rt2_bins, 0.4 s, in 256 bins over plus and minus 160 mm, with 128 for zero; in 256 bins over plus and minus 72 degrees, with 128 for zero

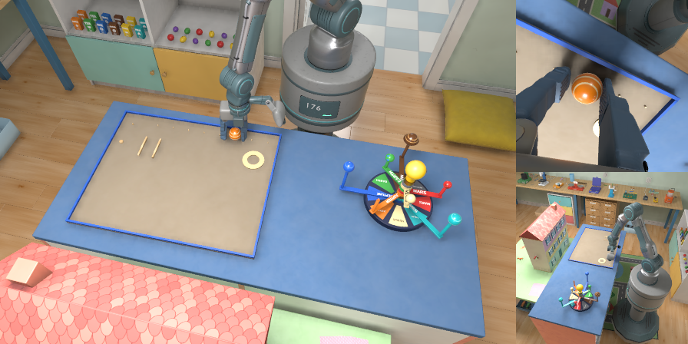R 377 -235 20, -1 0 -100, -17 99 1, 50. Base. Camera 1154 13 1009, -54 -14 -83, -22 97 -1

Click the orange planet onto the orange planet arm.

0 128 128 128 128 128 128 159 128 128 128
